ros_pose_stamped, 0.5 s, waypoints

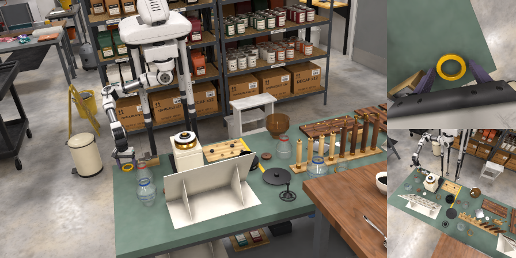R 557 -336 15, -1 1 -100, -35 -94 -1, 80. Base. Camera 2274 -204 1117, -87 14 -48, 22 97 -12
pose: {position: {x: 0.5571, y: -0.3365, z: 0.0154}, orientation: {x: -0.984, y: 0.176, z: 0.005, w: 0.005}}
gripper: {position: 0.0804}
base: {forward: 0.0000, left: 0.0000, turn_left: 0.000}

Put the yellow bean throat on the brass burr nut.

pose: {position: {x: 0.5570, y: -0.3366, z: 0.0153}, orientation: {x: -0.984, y: 0.176, z: 0.005, w: 0.004}}
gripper: {position: 0.0557}
base: {forward: 0.0001, left: -0.0001, turn_left: 0.000}
